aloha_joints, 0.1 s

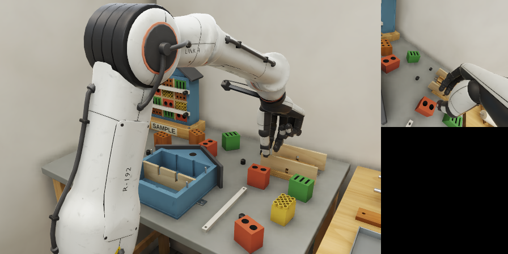R joints -8 12 99 -3 37 -16, 691 122 944, -1 2 -100, 98 19 0, 25, tips 21 43 177, 34 90 178, 9 90 178, -14 57 94, -30 55 84. Torso joints 392. Base. Camera -73 -354 1384, 63 67 -39, 73 -69 -2
[-0.136, 0.213, 1.736, -0.059, 0.640, -0.286, 0.19, 0.021, 0.043, 0.177, 0.034, 0.090, 0.178, 0.009, 0.090, 0.178, -0.014, 0.057, 0.094, -0.030, 0.055, 0.084, 0.392, 0.000, 0.000, 0.000]

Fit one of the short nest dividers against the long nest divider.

[-0.070, 0.318, 1.611, -0.010, 0.659, -0.394, 0.19, 0.021, 0.044, 0.177, 0.034, 0.090, 0.178, 0.009, 0.090, 0.178, -0.014, 0.057, 0.094, -0.030, 0.056, 0.084, 0.392, 0.000, 0.000, 0.000]
